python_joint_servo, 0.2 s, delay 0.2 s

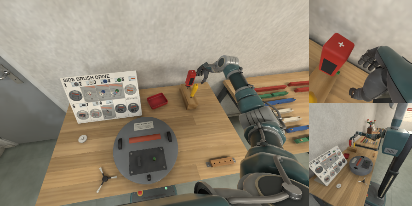R joints 47 44 -29 57 61 -57 -7, 684 -404 943, 2 11 -99, 100 2 2, 59, tips 15 10 125, 21 84 126, 4 84 125, -13 83 122, -27 86 109. Torso joints 780. Base. Camera 127 -16 1492, 58 -8 -81, -14 -99 0
arm.servo_j([0.819, 0.770, -0.500, 0.998, 1.062, -0.998, -0.124])
arm.gripper.move(0.059)
arm.move_thumb(0.015, 0.010, 0.125)
arm.move_index(0.021, 0.084, 0.126)
arm.move_middle(0.004, 0.084, 0.125)
arm.move_ring(-0.013, 0.083, 0.122)
arm.move_little(-0.027, 0.086, 0.109)
torso.move(0.780)
base.move(0.000, 0.000, 0.000)

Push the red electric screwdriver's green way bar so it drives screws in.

arm.servo_j([0.711, 0.773, -0.397, 0.939, 1.310, -1.007, -0.361])
arm.move_index(0.022, 0.084, 0.125)
